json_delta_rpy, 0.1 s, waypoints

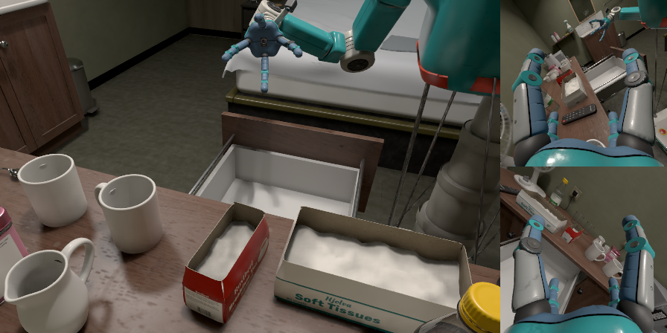R 205 -517 990, 97 25 -8, 24 -96 -11, 126, tips 0 -73 123, 72 0 123, 0 72 123, -72 0 123. L 443 93 1016, -19 -98 -8, -95 17 27, 126, tips 0 73 123, 73 0 123, 0 -73 123, -73 0 123. Camera 872 -311 1224, -76 -26 -59, -33 94 1

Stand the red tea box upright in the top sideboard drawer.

{"right": {"position": {"x": 58.2, "y": 6.1, "z": -7.4}, "rotation": {"roll": 3.5, "pitch": 6.6, "yaw": -4.6}}, "left": {"position": {"x": -0.3, "y": -0.1, "z": 0.2}}}
